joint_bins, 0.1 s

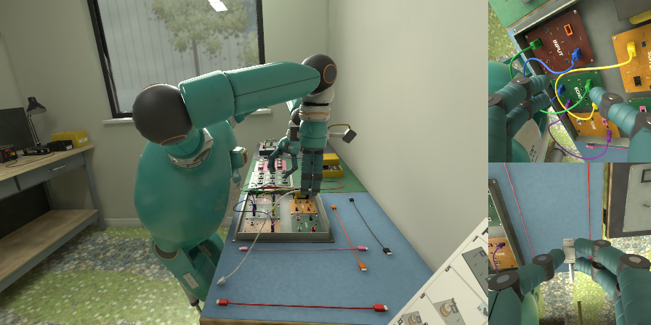R joints 146 105 -110 114 -65 99 -51, 368 -381 273, -7 1 -100, -6 -100 -1, 9, tips 0 -13 145, 12 13 146, -12 13 146. L joints 127 58 -103 121 -52 69 47, 305 94 145, -39 -3 -92, 83 -45 -33, 42, tips 0 30 145, 12 -29 146, -12 -29 147. Torso joints 436. Base. Camera 305 -937 501, -13 95 -28, 99 11 -8

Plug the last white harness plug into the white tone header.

133 126 136 123 135 140 135 0 128 128 128 128 128 128 128 128 128 129 131 128 128 129 123 138 85 128 128 128 128 128 128 128 128 128 128 128 128 128
